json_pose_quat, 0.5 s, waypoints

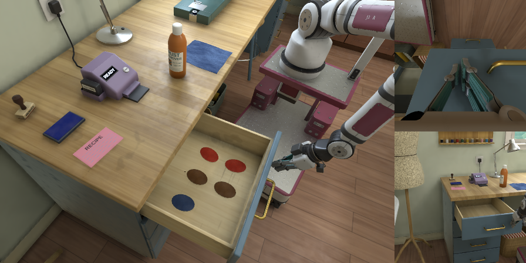R 607 120 79, 10 -51 -86, 98 19 1, 5. Camera 1197 125 856, -53 -33 -78, -59 81 5
{"arm": {"position": [0.607, 0.120, 0.079], "rotation": [0.209, 0.614, 0.742, -0.169], "gripper": 0.005}}

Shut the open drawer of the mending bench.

{"arm": {"position": [0.631, -0.006, 0.077], "rotation": [0.240, 0.605, 0.732, -0.198], "gripper": 0.007}}
